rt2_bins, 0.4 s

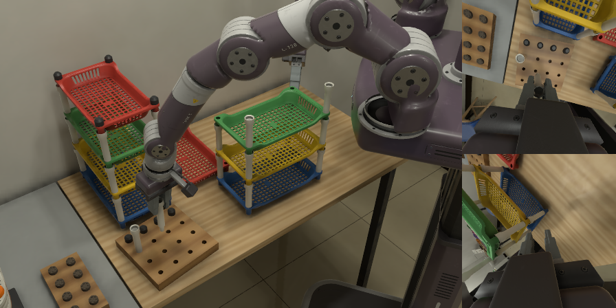R 363 -296 189, -10 61 -79, 14 -78 -61, 25. L 536 284 180, 17 -7 -98, -46 -89 -1, 22. Base. Camera 67 1008 1037, 28 -71 -64, -94 -35 -2

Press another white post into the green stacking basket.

0 128 128 128 128 128 128 188 108 74 178 128 128 128 254 128 128 128
